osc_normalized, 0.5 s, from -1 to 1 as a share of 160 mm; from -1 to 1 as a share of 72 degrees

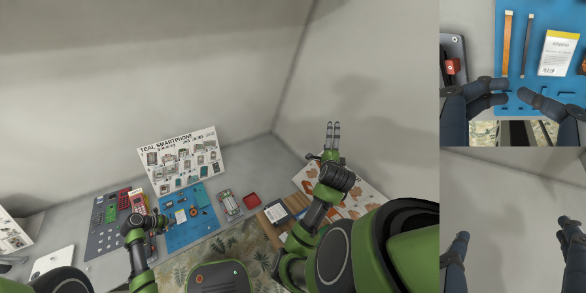R 500 -539 1274, 87 -46 20, -3 34 94, 126, tips 0 -75 146, 12 74 147, -12 74 147. L 368 247 804, 3 -9 -100, 30 -95 9, 10, tips 0 14 129, 12 -13 131, -12 -12 130. Base. Camera 110 -12 1707, 67 -9 -73, -13 -99 0

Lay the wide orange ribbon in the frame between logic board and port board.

[0.002, 0.002, 0.000, 0.000, 0.000, 0.000, -1.00, 0.000, 0.000, 0.000, 0.000, 0.000, 0.000, 0.000, 0.000, 0.000, 0.233, 0.139, -0.113, 0.001, 0.000, -0.007, 0.84, 0.000, 0.000, 0.000, 0.000, 0.000, 0.000, 0.000, 0.000, 0.000, 0.000, 0.000, 0.000]
